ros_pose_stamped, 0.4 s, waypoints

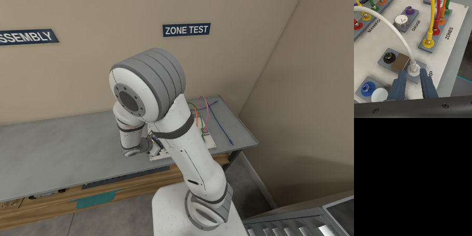R 376 128 78, 35 -60 -72, -86 -51 1, 24. Base. Head -13 46. Camera 2 132 675, 68 -16 -72, -22 -97 0
pose: {position: {x: 0.3764, y: 0.1278, z: 0.0782}, orientation: {x: 0.807, y: -0.456, z: 0.325, w: 0.190}}
gripper: {position: 0.0242}
base: {forward: 0.0000, left: 0.0000, turn_left: 0.000}
head: {pan: -0.225, tilt: 0.802}

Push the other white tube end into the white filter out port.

pose: {position: {x: 0.4260, y: 0.1671, z: 0.0950}, orientation: {x: 0.810, y: -0.540, z: 0.208, w: 0.094}}
base: {forward: -0.0001, left: 0.0000, turn_left: 0.000}
